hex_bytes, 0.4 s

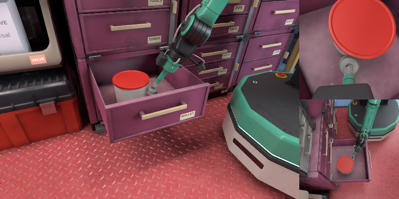R 7 382 595, -46 87 18, -1 -21 98, 40. Camera 440, 1 57 82, 100 -2 0

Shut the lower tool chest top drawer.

9958B68FF805802806000
